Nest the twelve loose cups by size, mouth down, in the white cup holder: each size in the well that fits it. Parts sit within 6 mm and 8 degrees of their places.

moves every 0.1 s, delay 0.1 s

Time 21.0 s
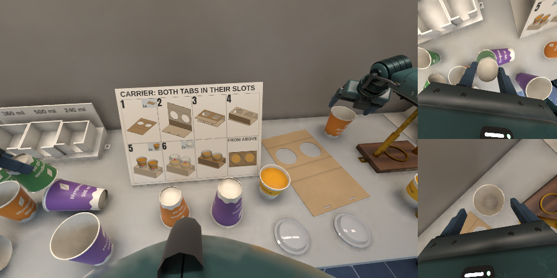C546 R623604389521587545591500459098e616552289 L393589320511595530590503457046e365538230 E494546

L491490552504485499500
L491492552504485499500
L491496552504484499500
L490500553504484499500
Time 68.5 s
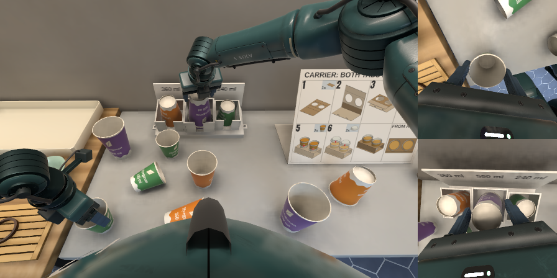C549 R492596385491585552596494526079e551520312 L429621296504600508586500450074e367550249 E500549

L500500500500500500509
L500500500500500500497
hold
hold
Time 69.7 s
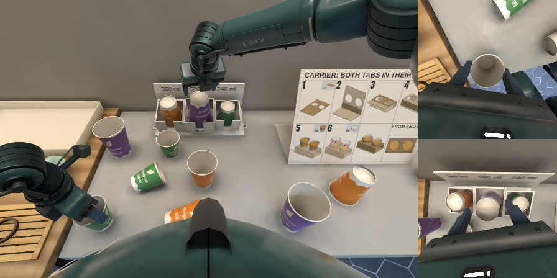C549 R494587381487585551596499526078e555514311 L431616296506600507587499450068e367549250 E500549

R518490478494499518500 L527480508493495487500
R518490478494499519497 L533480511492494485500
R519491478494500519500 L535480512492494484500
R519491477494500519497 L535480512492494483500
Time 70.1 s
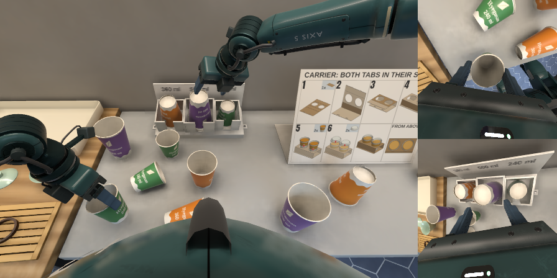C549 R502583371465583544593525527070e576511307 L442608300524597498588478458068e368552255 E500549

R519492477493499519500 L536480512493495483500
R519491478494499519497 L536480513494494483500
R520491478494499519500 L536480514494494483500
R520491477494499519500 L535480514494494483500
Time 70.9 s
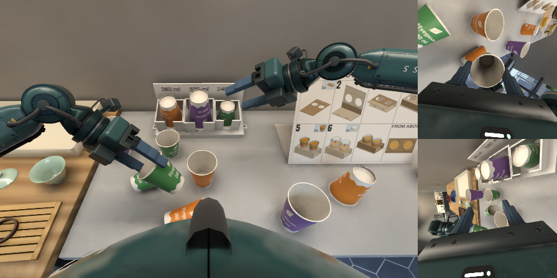C549 R519575352424558530564574519064e615529288 L472591311569572490569431481068e377564269 E500549

R520490477494499519500 L535479514496494482500
R521490477494499519497 L534480514496494483500
R521490477494499519500 L534479515497494482500
R520490478494499519500 L535479515498494482500
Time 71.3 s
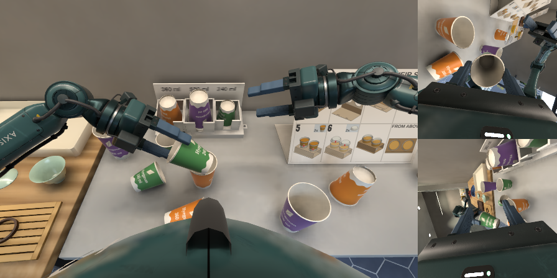C549 R528571342411537526541590512065e625541274 L487582317585551492551414491068e384571274 E500549

R519490479495498519500 L534479515497494482500
R517490481495499519500 L533480515497494482500
R515490483494499519500 L532480516498493482500
R511492486495499515500 L530480515499493482500
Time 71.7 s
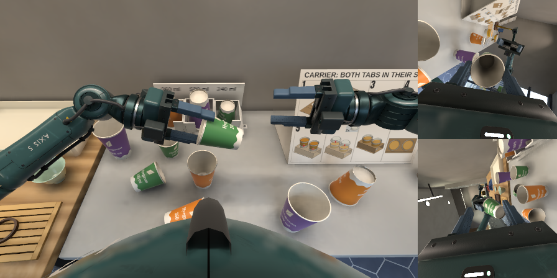C549 R535567333404513523515599505065e630546261 L502573324596527499527404498068e393580278 E500549

R507494490497499511500 L526482513499494482500
R502497494498500507500 L521486510500495485500
R501499497 L515491508500496490500
L509494504500498494500
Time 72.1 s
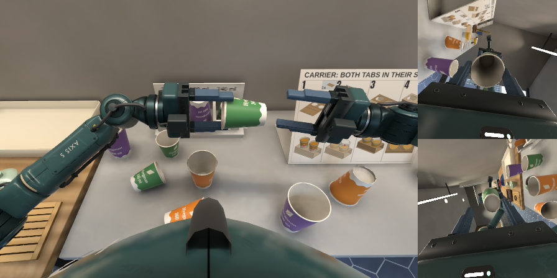C549 R538565329402500522500600500065e631547256 L513566329600503507503400500068e404589279 E500549

R500500499500499500500 L504497502500499497500
hold
hold
hold
R492501501500502499497
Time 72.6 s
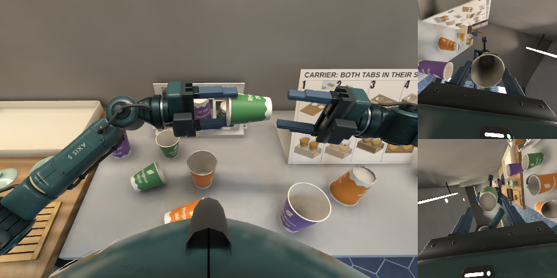C549 R538565329402500521500600500065e631547256 L514565330600500508500400500068e406590279 E500549

R484502501499504498496
R480502501
R481501501500501500497
R483501501
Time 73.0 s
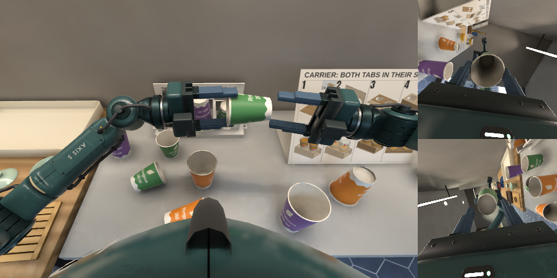C549 R533566330403502524502600499061e631549258 L514565330600500508500400500068e406590279 E500549

R486500500500500500497
R492500499
R498500500500500500497
hold
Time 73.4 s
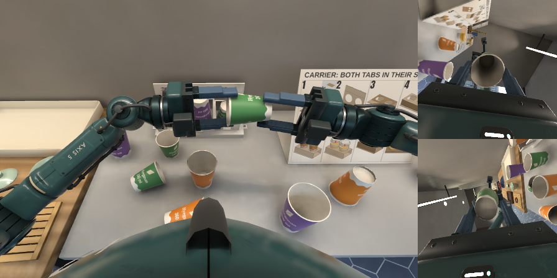C549 R527566330403502524502600500055e629551261 L514565330600500508500400500068e406590279 E500549

R500500500500500500497
hold
R500500500500500500497
hold
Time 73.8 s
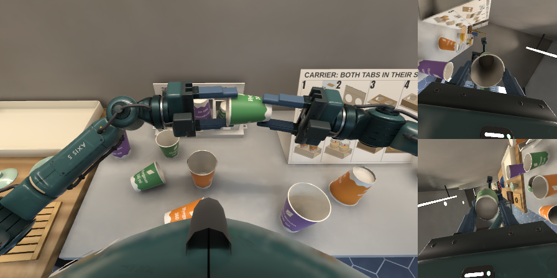C549 R527566330403502524502600500049e629551261 L514565330600500508500400500068e406590279 E500549

hold
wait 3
R499500500 L500500500500500500526
Re500496502
R499500500
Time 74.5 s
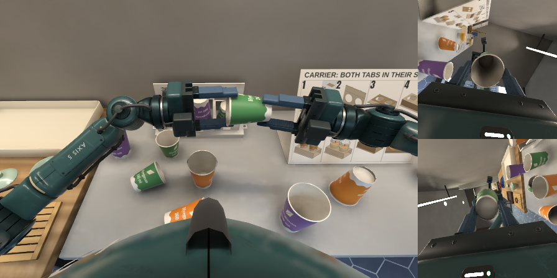C549 R527566330403502525502600500047e629551261 L514565330600500508500400500072e406590279 E500549

R501500500500501499500
R509501500500501498500
R517500501501500495500 L498500500
R521502506501501490500 L486500498
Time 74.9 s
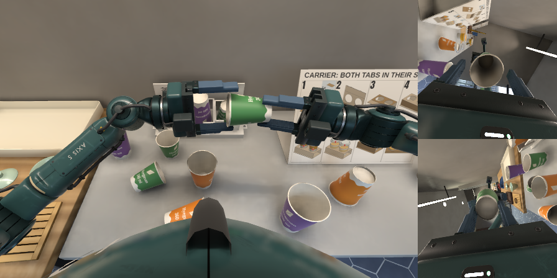C549 R528566330403503525503600500047e630549260 L514565330600500508500400500093e406590279 E500549

R518505511502501484500 L474500497501500500497
R510507518502501481500 L472504497502502503509
R504508525502502480500 L478509498504505507497
R498508529502502481500 L481513499506508511500
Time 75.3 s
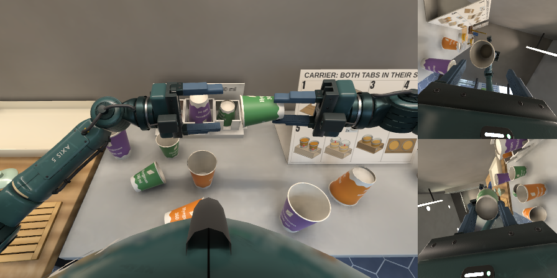C549 R535568334406522527523597502047e631544260 L505566329600502507502400499092e400589275 E500549

R493508529502502481500 L481515497508509514500
R490508527502502480500 L481517497509510515497
R489508526502503480500 L482518497509510515500
R489508526502503480500 L481518498508510515497
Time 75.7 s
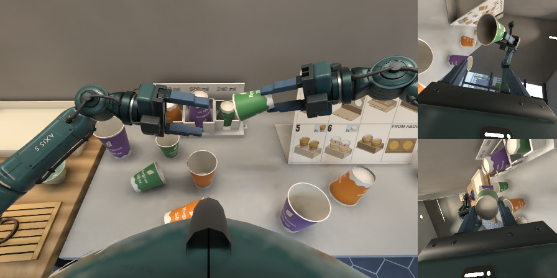C549 R532571348418549531553585504047e624536275 L496573328597523494522404485084e395582278 E500549

R489509526502502480500 L481518498508510515500
R488508525502502480500e474471531 L481518499509510515497
R488508525503503480500e471473530 L481518499509510514500
R488508524503503480500e467474529 L481518499508509514500
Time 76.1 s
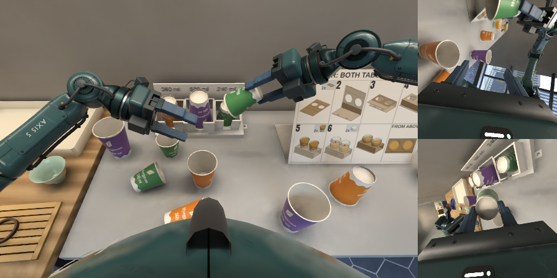C549 R527575359437569535575566504047e614525288 L488581327588545485538413468078e392576281 E500549

R488509523502502481500 L481518499509509515500
R488509523502502481500 L481518499509510515500
R488510523502502480500 L480518499508510515500
R488509522502502480500 L480519499508509515504
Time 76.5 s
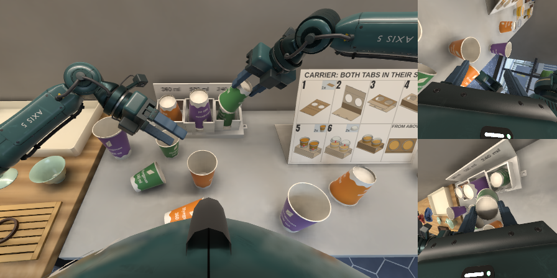C549 R523578368457582538589546503047e602519297 L481588327576562481549426454078e391573283 E500549

R489510521502502481500 L480519499509509515500
R492510518503502481500 L481518500509510515497
R495510515503502481500 L481518500508510515500
R497510511502502484500 L480518501508510515500
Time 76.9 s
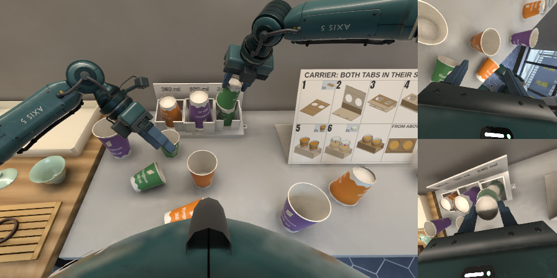C549 R519582376483589542598518502047e584514306 L472596326558579480555444438079e390569284 E500549

R498510507501501489500 L480518501508510515500
R500506504501500494500 L481517501509509515500
R501503502500500497500 L482517500509509515500
L483516501508510515500
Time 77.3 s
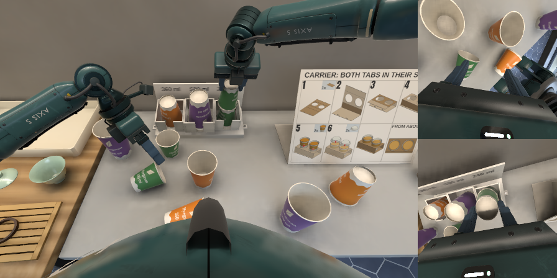C549 R518585380499590544600501500047e573514309 L464603327536592484555465424079e390567285 E500549

L484514502508510514500
L487513502509510514500
L488511502509509514500
L491510501507507512500
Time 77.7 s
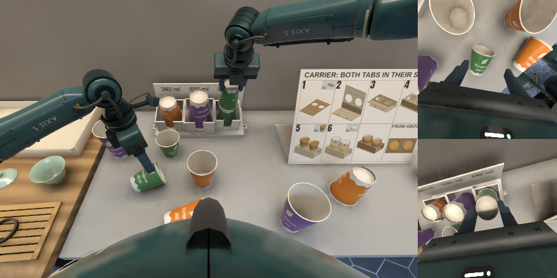C549 R518585380500590543600500500047e572514309 L457610327512599494547489412079e390565287 E500549

L494508501504505509500
L497505500502503505500
L499502500501502502500
L499501500
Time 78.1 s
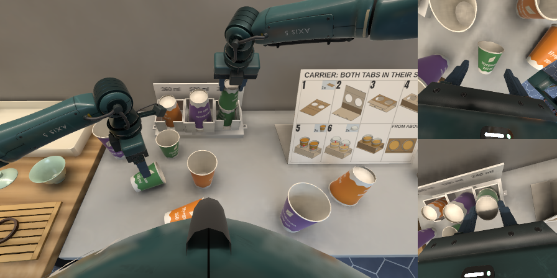C549 R518585380500590543600500500047e572514309 L454613328501600499542499409079e391565288 E500549

hold
hold
hold
R500512502502501498500 L500511498500499500497
R500525506503501496500 L500523496500499501496
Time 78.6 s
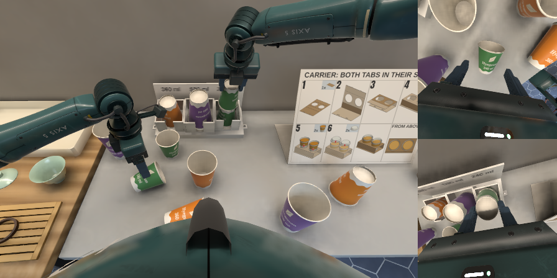C549 R518585380500590543600500500047e572514309 L454613328500600500541500409079e391565288 E500549

R499534508 L499532497500500501509
R500535509 L500533499
R500531509 L500528500
R500525509 L500522500501500499497
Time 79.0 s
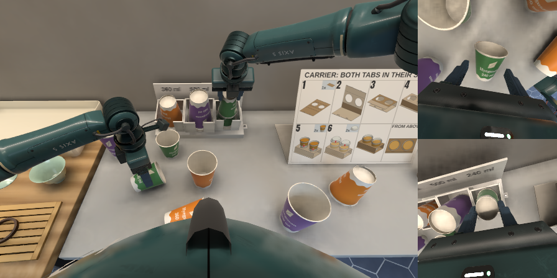C549 R518598383504589546600496499047e568521312 L454625327499600500542500409078e392569286 E500549

R500520507 L500518500
R501518505e493509502 L500515500500500500497
R500513503 L500509501
R500507502500500500519 L500503501500500500497
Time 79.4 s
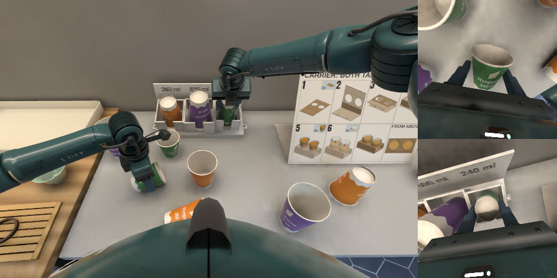C549 R518606386503589546600496499051e565527313 L454633327500600500542500409072e393572285 E500549

L500500500
L500500500500500500497
hold
L500500500500500500497
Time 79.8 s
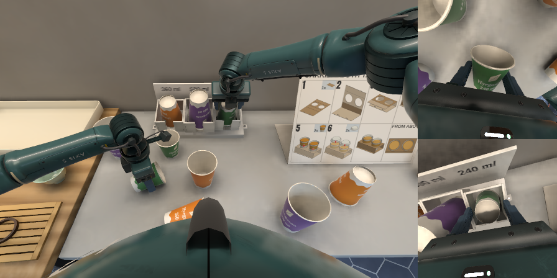C549 R518608387503589546600496500070e564528313 L454634327500600500542500409066e393573284 E500549

hold
L500500500500500500497
hold
hold
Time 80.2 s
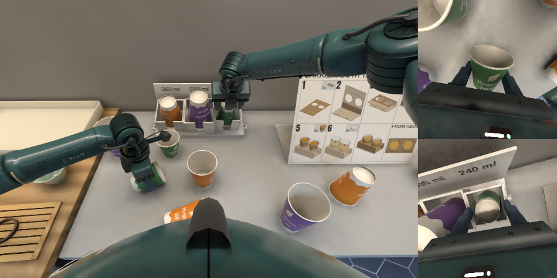C549 R518608387503589546600496500070e564528313 L454634327500600500542500409062e393573284 E500549

hold
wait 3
L500500500500500500497
L500500500500500500496
L500500500500500500509
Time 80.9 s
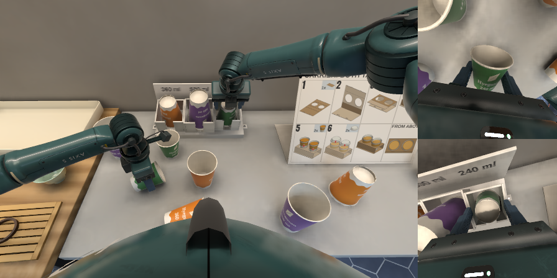C549 R518608387503589546600496500070e564528313 L454634327500600500541500409060e393573284 E500549

L500500500500500500497
hold
hold
L500500500500500500496
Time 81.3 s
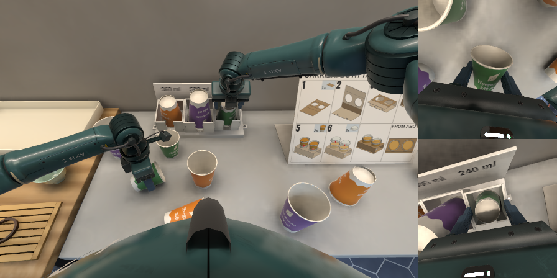C549 R518608387503589546600496500070e564528313 L454634327500600500541500409059e393573284 E500549

L500500500500500500509
L500500500500500500497
L500500500500500500509
hold
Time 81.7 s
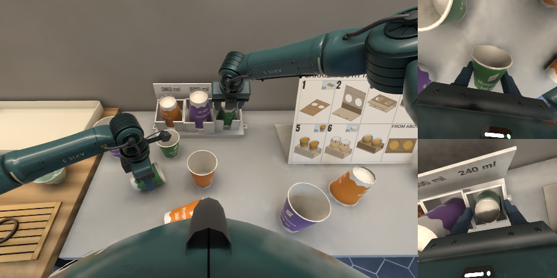C549 R518608387503589546600496500070e564528313 L454634327500600500541500409057e393573284 E500549

R500492498 L500498500
R500479495 L500495500
R500473491499501502497 L501490500500499500500
R500476488497502506509 L501485500499497499500
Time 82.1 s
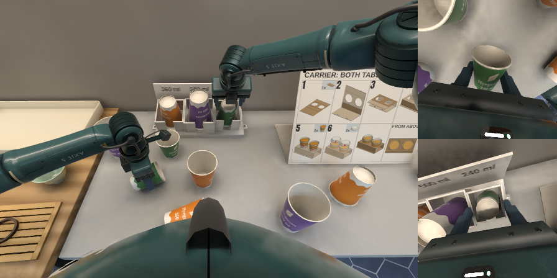C549 R518602385503589546600497499069e566525313 L454632327500600500542500409056e392572284 E500549

R502480486495504511500 L502483500499493498500
R501482484493505514497 L504484501498488496500
R501482483492505516500 L506486501498484494500
R501483482492505517500 L507486502497483494500
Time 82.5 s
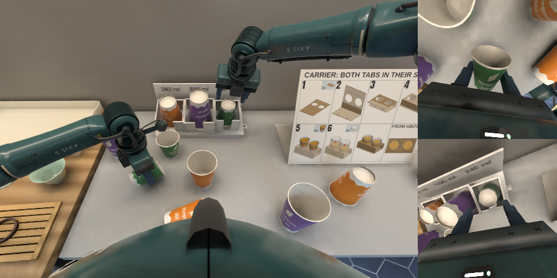C549 R518594379491592539599513493066e575520310 L455625327505600498553496415057e392571285 E500549

R501483482492505517500 L509485502497482494500
R501483482491505516500 L511483503497482494500
R501482482491505516500 L511483503498483494500
R501482482492505517500 L512483503498483493500
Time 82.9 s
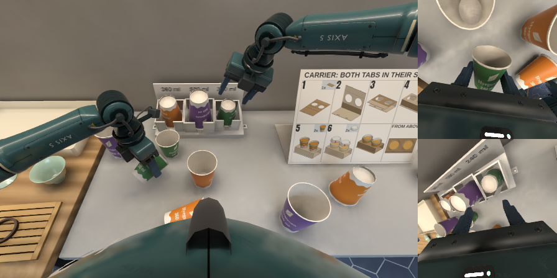C549 R518587371471591530592535483066e587520306 L459619328514599497573487432057e392571285 E500549

R501482482492505517500 L512484504497483493500
R501482481491505516500 L513484504497482494500
R501482482491505516500 L512484504498482494500
R501482482492505517500 L513483504498483494500
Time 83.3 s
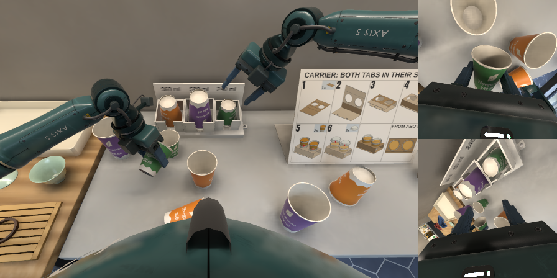C549 R519579363451584522579554470066e599522300 L464612330524597498586478454057e392571286 E500549

R501482482492505517500 L512484505497483494500
R501482482492505516500 L513484505497483494500
R501481482492505516500 L512484505497482494500
R501481481491505517500 L513484505498482494500
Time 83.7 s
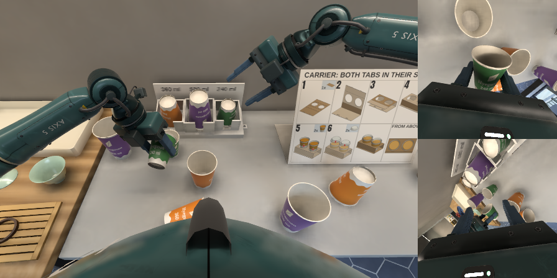C549 R519571356433572518561567458066e608526294 L470605332533595502592469478057e394571287 E500549

R500483483491505517500 L513484505498483493500
R500483485492505517500 L513484505498483493500
R499484486492505516500 L512485505497483494500
R498486487492505516500 L513485505497482494500
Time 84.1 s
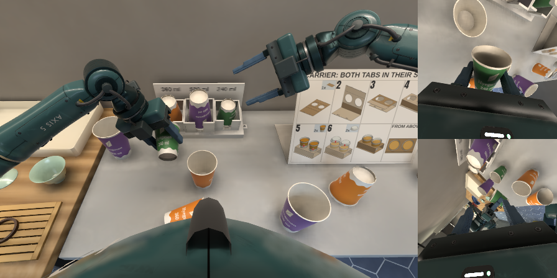C549 R519564349418555516540574446066e616531287 L475598334540591508591459504057e395571288 E500549

R497489490493504515500 L513484506498482494500
R496492493494503512500 L513484506498483494500
R496495495496502508500 L512484506497483494500
R497498497498501504500 L512485506497482494500
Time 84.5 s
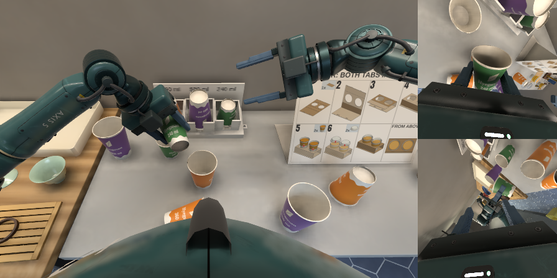C549 R518560345410540516522574436066e620536282 L481591336545588516583452528057e397572290 E500549

R499499499 L513485506498482494500
L513485505498483494500
L512484506497483494500
L512485506497482494500
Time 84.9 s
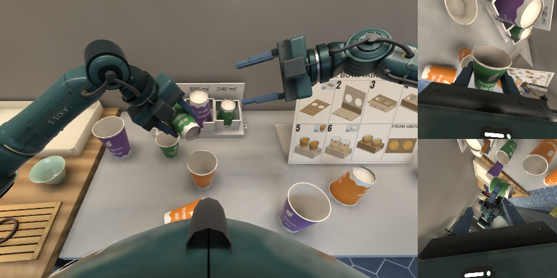C549 R517559344409538517520574436066e620537281 L487584339548584526566446553057e402572293 E500549

L512485506498482494500
L512485506498482494500
L512485506498483493500
L512485506497483493500
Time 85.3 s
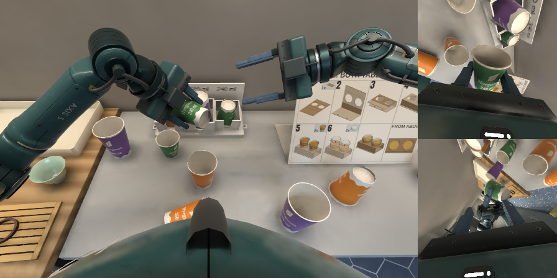C549 R517559344409538517520574436066e620537281 L491578341547581534547443568057e406572295 E500549

L511486506497482494500
L511487506497482494500
L510488505498482494500
L509488505498482494500
